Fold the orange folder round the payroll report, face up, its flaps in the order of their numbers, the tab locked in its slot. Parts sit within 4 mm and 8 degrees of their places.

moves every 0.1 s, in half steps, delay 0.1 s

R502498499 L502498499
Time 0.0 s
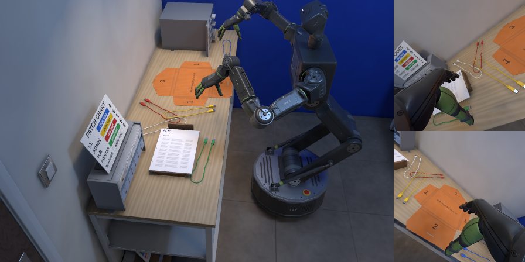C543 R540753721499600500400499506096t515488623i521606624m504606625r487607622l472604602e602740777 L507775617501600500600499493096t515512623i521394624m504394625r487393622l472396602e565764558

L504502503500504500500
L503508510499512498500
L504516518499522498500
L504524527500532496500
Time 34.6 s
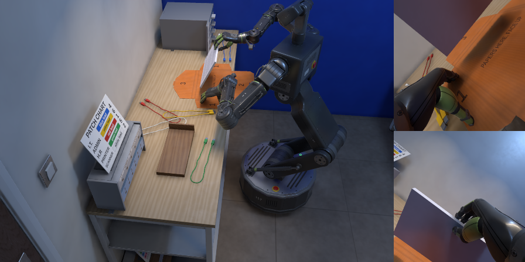C543 R521767718425566500435425493006t516533624i525555625m504553624r488551619l474553609e617748784 L514831669498600501589503454096t516513622i521394624m504394625r487393622l472396602e528783581

R503498501
R493510503 Lt501500499
R480526505498498501500t499526490i495483492r501494496l501498499
R469544509496494502500e491536495 Le502502499
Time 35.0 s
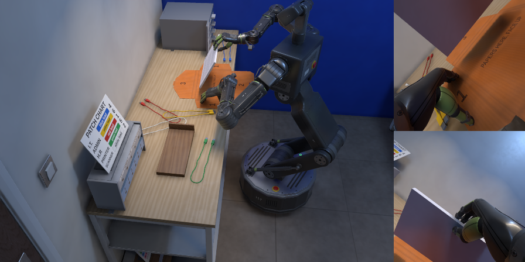C543 R520769719425566499434425493006t516533624i525555625m504553624r488551619l474553609e617749784 L514831669498600501589503454096t515513622i521394624m504393625r487393622l472396602e528783581

R463556511496494502500e489548492 Lt502499500
R473556509497496504500e492548493 Lt502498501
R488548503t500528489i494484492l500499499e497546495 Lt501498501
R502538499e500536496 Lt501497502
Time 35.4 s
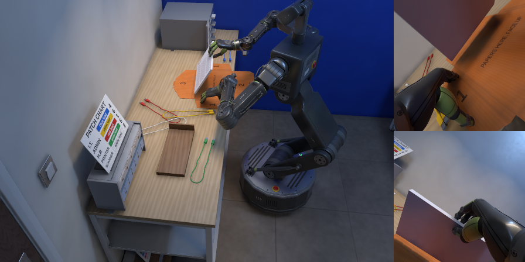C543 R513781721424565495435424493006t516532624i526553625m504553624r488551618l475552609e615758783 L514831669498600501589503454096t516514622i521394624m504394625r487393622l472396602e528783581

R513532498e506530499 Lt500496502
R532530498501504502500i492484491e515530504
R556532495501506502500 Lt500496501
R567540492503508501500
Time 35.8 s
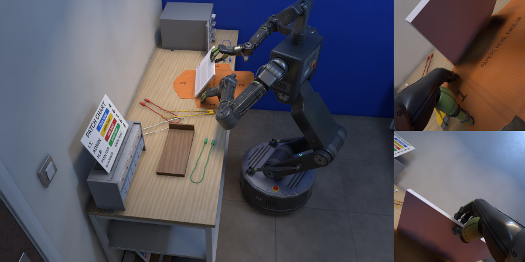C543 R515788720424565496435424493006t516531624i527552624m504553624r488551618l475553608e616765783 L514831669498600501589503454096t515513623i521394624m504393625r487393622l472396602e528783581

R570550493503510501500t501528488i495484492m501495497l498502501 Lt500496501
R565560493501510502500e530554497
R559568494500508500500e529550495 Lt500495501
R552572493500508500500t501530487i493485492e526554490 Lm500505501
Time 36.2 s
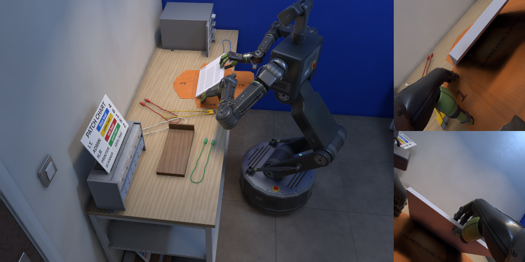C543 R531801719423564502436423498004t516530625i527550623m505550622r488548617l473554609e623775783 L514831669498600501589502454096t515512623i521394624m504393625r487393622l472396602e528783581

R545576496498508501500e529558486
R535574499500508500500e523552484 Lt501494502
R526566499499506498500t503532487i499491496m500499499r501499500l500499500e519542484 Lm501506501
R517550498498504496500t504531488i500492497m500498499e512530488 Lt501494502
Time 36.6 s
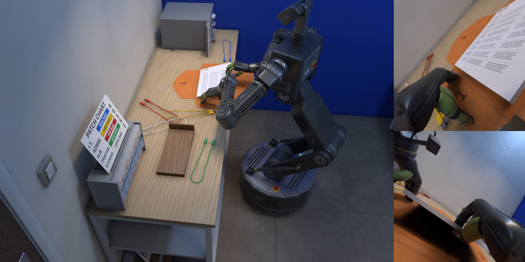C543 R538815718423563506437423501005t514530624i520549622m505551622r488548616l473554609e629787780 L514831669498600501589502454096t515512623i521394624m504393625r487393622l472396602e528783581

R511536499e505516491 Lt501494502
R504520500498502496500t504532487m500495498r500499500l500499500 Lm501506502
hold
hold
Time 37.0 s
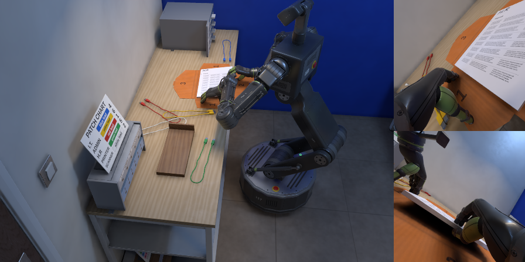C543 R541823718422562507438422503009t514528625i521552624m505554623r489550618l473553609e631792778 L514831669498600501589502454096t515511624i521394624m504394625r487393622l472396602e528783581

hold
R494500501 Lt501495501
R491500500
R488502503 Lt501496501m501506501
R488502503
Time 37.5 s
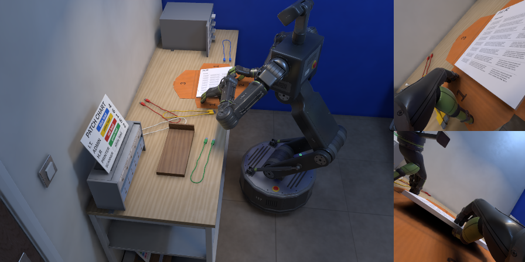C543 R540823717422562507438422503009t514528625i521552624m504554623r489550618l473552609e631792778 L514831669498600501589502454096t515511623i521394624m504393626r487393622l472396602e528783581

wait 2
Lt501495501m500506500
Rt505534486r500499499l500499500
R496502502
R496506502 Lm500504501
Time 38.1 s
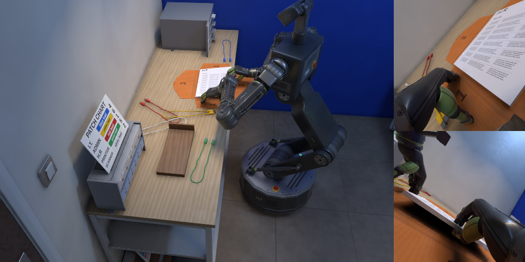C543 R539823718422562507438422503009t514528625i521552624m504554623r489550618l473552609e630792778 L514831669498600501589502454096t515511623i521394624m504395625r487393622l472396602e528783581

R498512501
R499514503i499490496m500493497r500500501l500501500
R499512503t503526492i499492497m500495498r500500501 Lt501497500m500503501
Rt501509498i500497499m500498499r500499500l499500500
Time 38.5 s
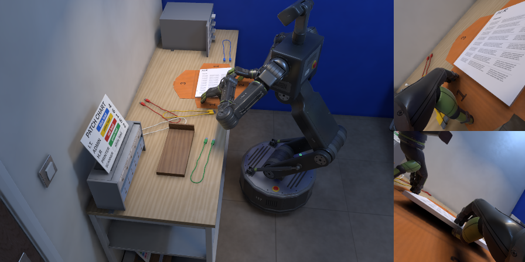C543 R539825717422562507438421503010t514528625i520552624m504554623r489551618l473552609e630793777 L514831669498600501589502454096t515511623i521394624m504395625r487393622l472396602e528783581

R498500501t500499500i501501500m500501500r500501499l500501500
R501494502t500498499i501503500m500503500r500503500l500503500 Lm500503501
R504490500t500496499i500505500m500505500r500506500l500505500 Lt502496501
R509490500t500494499i500514501m500512501r500510502l499516500 Lm500502501
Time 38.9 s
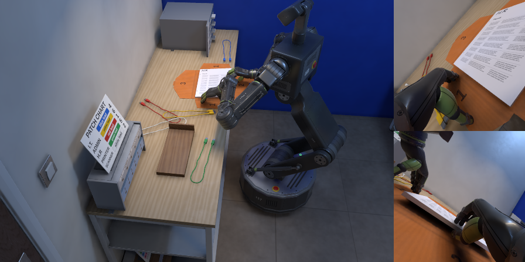C543 R540825717423564507437423504016t514524625i521554624m504556623r489552618l473554609e630793777 L514831669498600501589502454096t515511622i521394624m504395625r487393622l472396602e528783581

R513490500499500498500t501497499i500513501m500511501r499511502l499513500
R521492498t501501499i500510501m500508501r499512503l500509500
R526490499t501504500m500504501r499509502l500506500e511494508 L502506499m500501501
R528472498t500504500e510486511 L502486499
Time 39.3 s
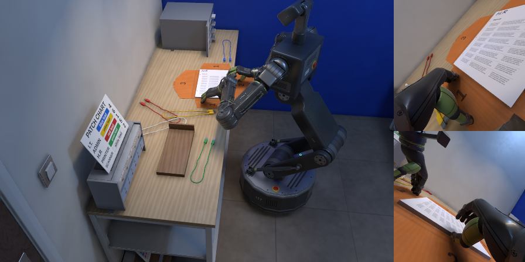C543 R543824717424564507436423504032t515520624i521568625m504568624r488566621l472568609e632793778 L514831669498600501589502454096t515511622i521394624m504395625r487393622l472396602e528783581

R524448499e509478514 L502462499
R520436499t500502500i500501500e505474515 L500442500t500501501m500499500
R515438499e500476513 L502442499t499503500
R511460499 L502462499t499504499m500498499
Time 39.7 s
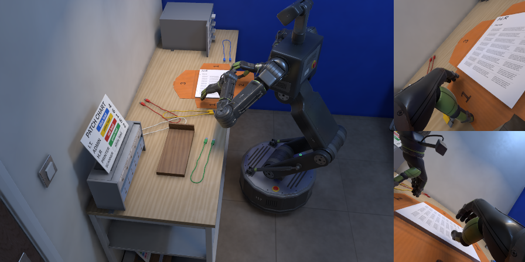C543 R548813717424564507436424504030t515524624i521569625m504569625r487569621l472571609e634789781 L514823669499600501589502454096t516509624i521394624m504395626r487393622l472396602e526781581

R504484500
hold
L503498501t499501500
hold
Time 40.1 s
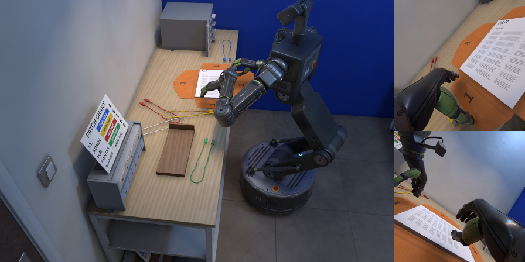C543 R548810717424564507436424504030t515524624i521569625m504569625r487569621l472571609e634787782 L514820669499600501589501454096t516512623i521394624m504394625r487393622l472396602e525780581

hold
hold
hold
L501498502
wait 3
Lm500501500
Li498500500m500515500r500508501l500501501
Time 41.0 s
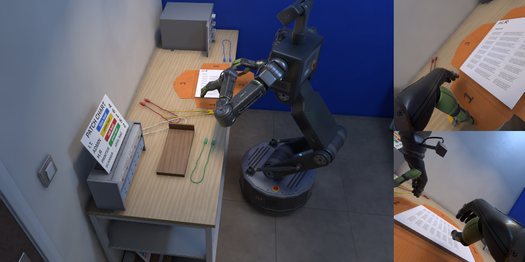C543 R548810717424564507436424504030t515524624i521569625m504569625r487569621l472571609e634787782 L514820669499600501589501454096t515512623i521394624m504394625r487393622l472396602e525780582

Li496500500m500547485r500538496l502520507
Li495500500m501555465r502563471l505552498
Li496500500m502542453r502553450l507562471
Lm502518465r502526452l505541452
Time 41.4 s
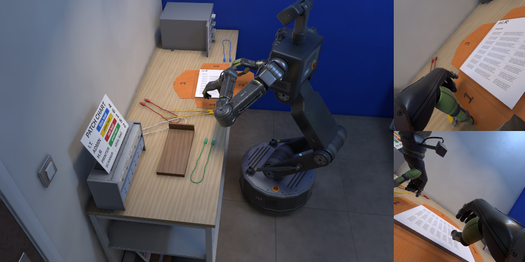C543 R548810717424564507436424504030t515524624i521569625m504569625r487569621l472571609e634787782 L514820669499600501589501454077t515512623i517394624m505447601r488447606l475435607e525780582

Lm501505483r501505473l502514462
Lm501501494l500500482
Lm500500498
Ri500502501 Lr500500498
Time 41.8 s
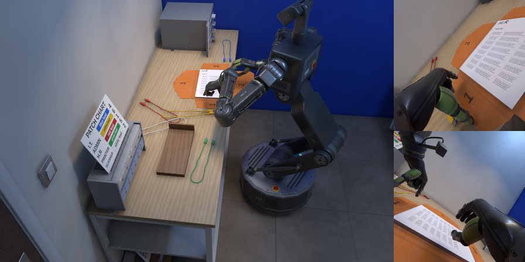C543 R548810717424564507436424504030t515524624i521569625m504569625r487569621l472571609e634787782 L514820669499600501589501454072t515512623i515394624m506456575r490460567l478462561e525780582

Rt499492502i499511503m500493496r500495498l501499500
Rt499479502i497523502m501479478r501479485l503486495
Rt500471500i495529498m502477463r502473467l506470480
Rt501473497i496524496m501486460r503478454l506470462
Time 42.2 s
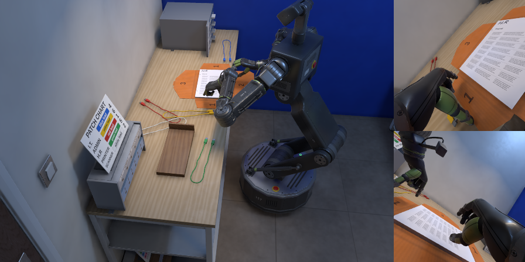C543 R548810717424564507436424504045t514510626i519587628m505553611r488555612l475562606e634787782 L514820669499600501589501454072t515512623i515394624m506456574r490460566l478462560e525780582

Rm500495476r502492462l502482461
Rt500492498m501497490r501498482l501497475
Rm501499494l500501488
Rr500500498l501500497
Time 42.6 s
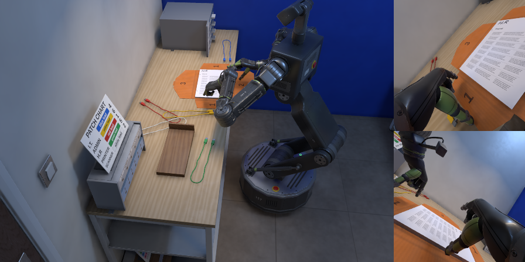C543 R548810717424564507436424504071t515488623i516605624m506543579r491540569l478538564e634787782 L514820669499600501589501454072t515512623i515394624m506456574r490460566l478462560e525780582

R498500505501500497500t500511501i499489501r500501497l501501497 Lt500489501i500516500
R494502512500500496500 L502498499500498500500i500517499
R489502523499498489500t500513501i499487500 Lt500487501i500515495
R481504538500496482500t500510496i500487489 L500498500500496500500t500490496i500514483
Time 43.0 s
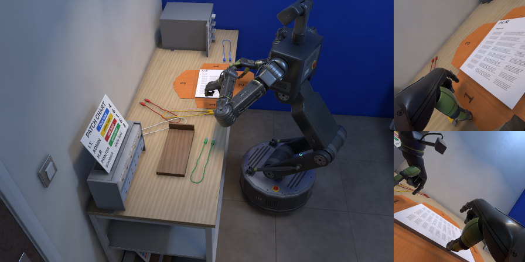C543 R547810718426567506434425504056t515498624i515595625m507544575r491540567l479539560e634786782 L514820669499600501589501455054t515502624i515411624m506456574r490460566l478462560e525780582

R473504551500496478500t500511489i501487484e506440526 L500500500499496498500t500489490i501511485
R469506560500496473500t501512483i502489484e503432525 L497500499499496498500t501487483i500503492
R468508562500496469500t501510486i501497493e502430521 L496500497499494498500t501490486i501501498
R467508565500496469500t500505492i500497497e497428517 L496500497499494498500t500495500i501504498m500500499l501499499
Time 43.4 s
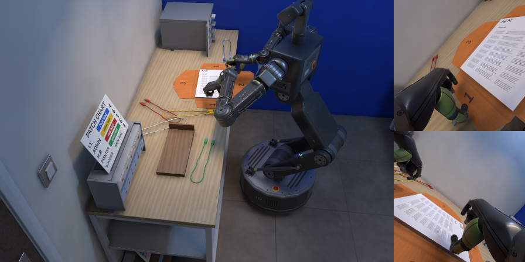C543 R541813729439579505421439501032t516513612i516578609m507544575r491540567l479539560e635775787 L514821669500600500591500458033t516487612i516422609m506456574r490460566l478462560e525781582

R467508565499496470500t499502500m500500499r500500499l500500499e490426511 L496500497499492498500t499501501i500502498m501500500e495498504
R467508565499496470500t500507499i501492497m500500497r500500497l500500497 L496500497499492498500t500497497i500502499m500500499
R466508563499496470500t500501499i500500501m499500500r499500500l500499500 L496500497499492498500t501489493i501507498m500500498r500499498l500500498
R466508563500496469500i500502501l500500501 L496502495499490498500t499501500i500501500m499500500r500499500l500500501
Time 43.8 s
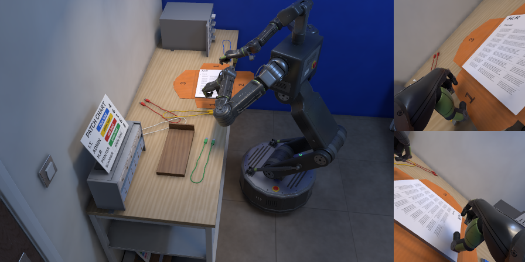C543 R535815743458591502409458499024t516520608i517573606m507544573r491540565l479539558e634759790 L513821668502600500593498463027t516482609i516425607m506456574r490460566l479461559e524780583

R466508563500496469500r500500501 L496502495499490498500t500502499i500497501m500500501r500500501l500500501
R466508563500496469500 L496502497498492496500
R471506554499496474500 L498500496
R480502536499498485500 L499498498500498500500
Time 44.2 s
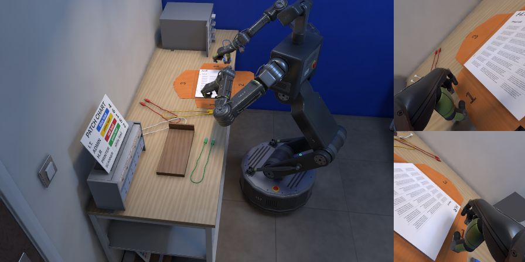C543 R528818757480598501402480495027t516518606i516577608m506544574r490540566l479539560e624742787 L511822667504600499595496469027t516482607i517424608m506456574r490460566l479461560e524782584

R490502520499500489500e470470479 L502498499500498500500
R496504515500500491500e471468476 L503498501500498500500
R493500519500500491500e465460468 L502498499500498500500
R493502519499500489500e463462465
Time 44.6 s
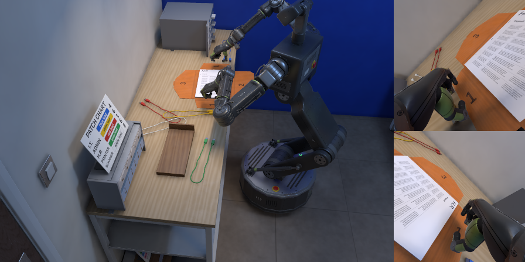C543 R525819762488599500401488495027t516518606i516577608m506544574r490540566l479539560e616732781 L511822667504600499595496470027t516482607i517424608m506456574r490460566l479461560e524782585

R493502517500498491500e463470465 L499498498
R484500523503500492500e479504488 L500498500500498500500
R476502534503500488500 L500498500
R482508540498498483500 L500500500499496498500
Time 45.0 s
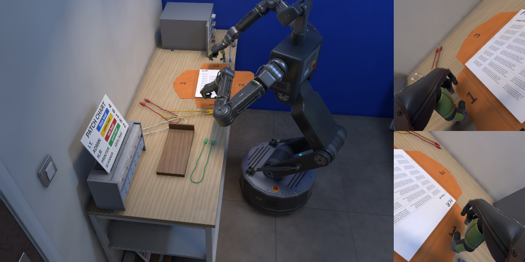C543 R522819766495600502400495494027t516518606i516577608m506544574r490540566l479539560e610727775 L511822667504600499596496471027t516482607i517424608m506456574r490460566l479461560e524782585

R488506535497496484500
R493500519499496489500
R498498505
hold
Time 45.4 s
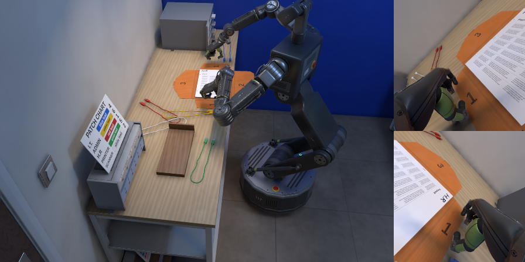C543 R520821773506600500400506492027t516518606i516577608m506544574r490540566l479539560e610739779 L510822667505600499596495473027t516482607i517424608m506456574r490460566l479461560e524782585

R502498499
hold
hold
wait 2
R502508513501504502500e503518505 L496508487500494500500
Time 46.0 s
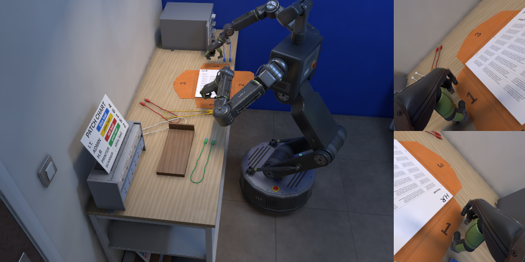C543 R519821773505600500400505492027t516518606i516577608m506544574r490540566l479539560e610740779 L510822667505600499596495473027t516482607i517424608m506456574r490460566l479461560e524782585

R501520529501508502500e503530507 L489520472500488500500
R499534545499514503500e501540506 L484532459501484502500
R498542550499514503500 L483542455501482502500
R500544536501510502500 L488544466500488500500
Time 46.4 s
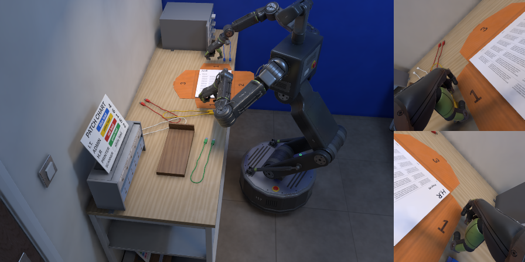C543 R519825778504600500400504498027t516518606i516577608m506544574r490540566l479539560e610745780 L508827662505600499598495480027t516482607i517424608m506456574r490460566l479461560e526780580

R500538518 L494538483500494500500
R500528504500502500500 L499528494
R500518500500500500500 L502518499
R500506496500492500500 L503508505498510501500
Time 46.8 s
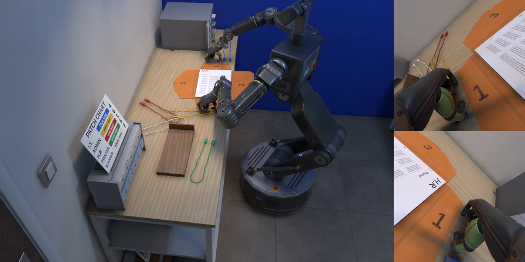C543 R519834783504600500400504502027t516518606i516577608m506544574r490540566l479539560e609752780 L506835657505600500599495486027t516482607i517424608m506456574r490460566l479461560e529779577

R503502492501486497500 L504504509497518499500i499499501
R502502490501486497500 L504502509499520498500
R500500491500488500500 L504502509500516500500
R503494492 L505494506500510500500i499498502
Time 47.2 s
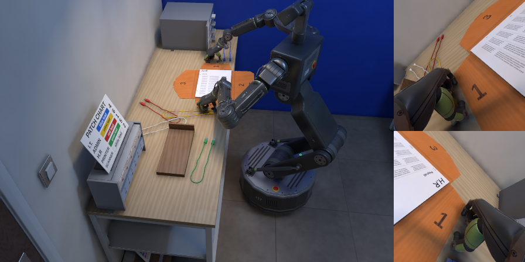C543 R518834782505600501400505495027t516518606i516576607m506544574r490540566l479539560e609755780 L506836658504600499597496477027t516482607i516425606m506456574r490460566l479461560e529778576

R503488492498498505500i500501501 L506488508502506504500
R502484490499498516500 L506486508505504515500
R504484489498498528500 L508484507509502527500
R505484487497502535500e534486519 L509482509509498533500
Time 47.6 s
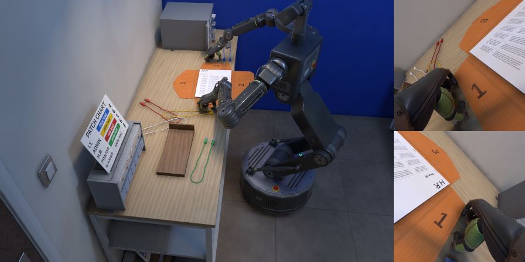C543 R518833782499600500400499493027t516518606i516576608m506544574r490540566l479539560e612754781 L505835658499600500596501473027t516482607i516424608m506456574r490460566l479461560e529777575

R505488482494504534500e528484516 L508482512509494533500i500499500
R501494466493504523500e534532515 L507488510509490522500e502524508
R501498475494508512500i500501500e548584517 L505494511508488512500e501530515
R500498487495514509500e545586510 L504494513508488507500
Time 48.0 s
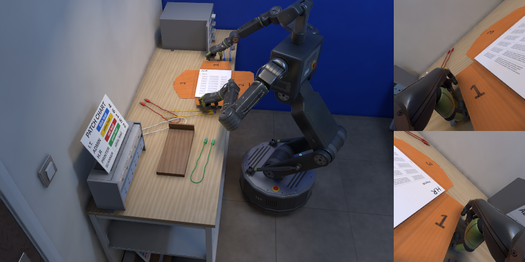C543 R518830781478598499403478497027t516518606i516577608m506544574r490540566l479539560e619754785 L505832659478597505595523480028t516482607i516422608m506456574r490460566l479461560e531781576

R503500492497516508500e526552503 L505498515507490505500i500501500
R499494494492516506500 L503496510510488502500
R496492500481518502500i500500499 L500494500519482498500t500498500
R497488504473516500500 L500488496526482494500t501496499i500504499m500500498r500499498l500500498
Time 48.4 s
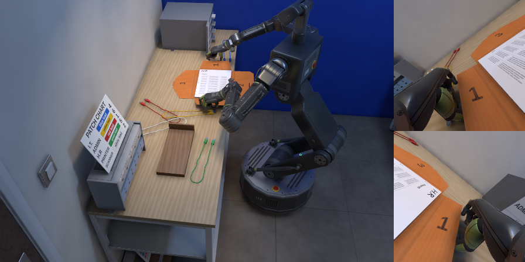C543 R518830780473596498404473510028t515518606i516577608m506544574r490540566l479539560e626767787 L505832660473596508596527491028t515482606i516422608m506456574r490460566l479461560e532786578

R499484503468512498500t502500500i500499500 L500484496531488491500t502501500i500501499m500500501r500499500l500501500
R500480500465508497500 L500480500533494491500m500500501r500500501
R499476494465502497500 L501478506533498491500t502503500i500499500m500500501r500500501l500500501
R499472480471496494500t502500500 L502472519529504491500t502502500
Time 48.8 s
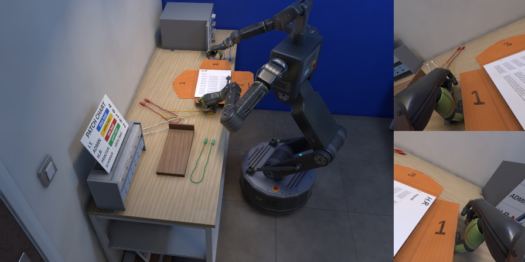C543 R517828780473594479406478525028t515517606i516577608m506544574r490540566l479539560e626765787 L505829660478594526597522505027t515482606i516424607m506456574r490459566l478461559e533781573

R498466463478490491500 L506466535520512486500
R495466449485486487500 L506468548513514485500
R495474444492488488500 L506474555506512488500
R495484443500492491500e475474494 L505484556497510490500
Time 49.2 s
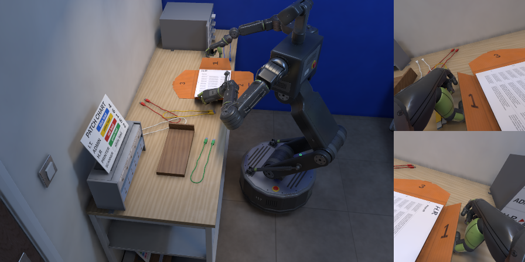C543 R516821772481590461403488521027t516517606i516576608m506544574r490540566l479539560e624766786 L506823667489590542599512502028t516483607i516424607m506456574r490459566l478461560e532776572

R497494444506492490500e470468492 L506492555491508491500
R498494445512492492500t501499500 L508494554486508494500
R499492447517492494500 L510490553482508500500t501500500
R500494449517488498500 L512492552481510502500
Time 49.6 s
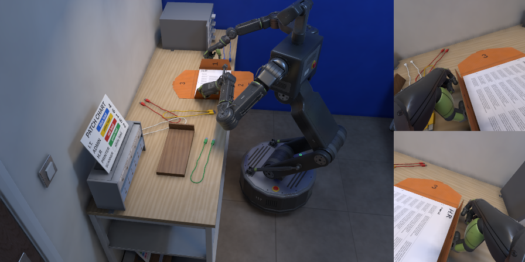C543 R515819761489593464401495515027t516518606i516576608m506544574r490540566l479539560e618760785 L507821679497593538600505495028t516483607i516424607m506456574r490459566l478461560e528787584

R501500451515484499500 L511500550484514503500
R501512455515480499500 L507512546486520502500
R500522458514476498500 L507524541487526500500
R500530462516472497500t499500500 L506530535484530499500e487500528
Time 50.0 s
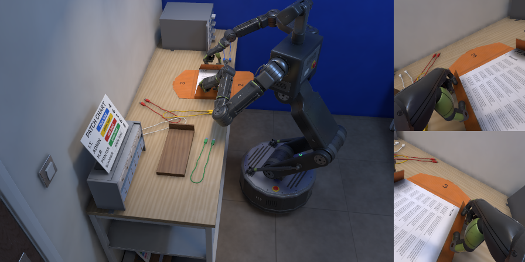C543 R515820751494596474400495503028t517517607i516576608m506544574r490540566l479539560e613756782 L509822689499597526598505483028t516483607i516424607m506456574r490459566l478461560e524794598

R500532469517468498500 L505530529482532500500t499500500
R501524479514474498500 L505524520486524502500
R503512492506486499500 L504512509494512501500
hold
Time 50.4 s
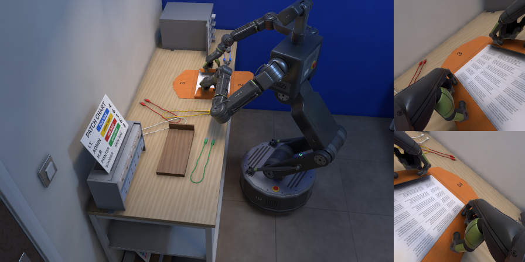C543 R515827745501599485402498482028t516517607i516576607m506544574r490540566l479539560e608759779 L510828695503599514593502463028t516483607i516424607m506456574r490459566l478461560e521794604

Ri500501500
Li500499501
hold
hold
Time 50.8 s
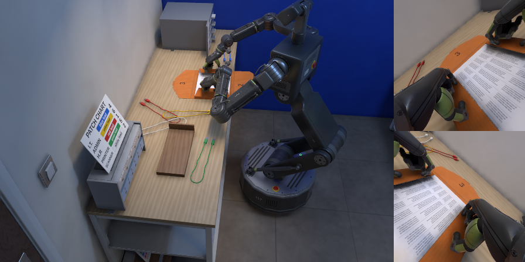C543 R515827745501599486402498480028t516517607i516577607m506544574r490540566l479539560e608760779 L510829695504599514592502461028t516483607i516424607m506456574r490459566l478461560e521794604

R502498499
hold
Li499499501
Ri500500501
hold
L500500500498502501500
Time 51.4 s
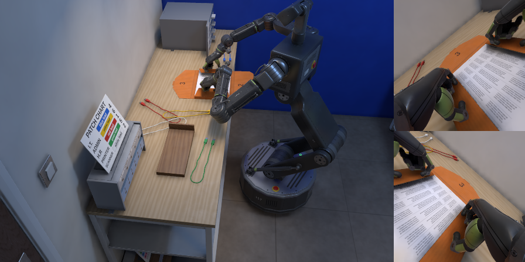C543 R515827745501599486402498480028t516517607i516576607m506544574r490540566l479539560e608760779 L510829695504599514592502461028t516483607i516424608m506456574r490459566l478461560e521794604

R496500497503492501500 L496500502496510502500
R491502495507480501500 L491502504495520503500
R486504494510470502500 L488502508493528503500
R481504493510466502500 L486504509491534504500i500499500
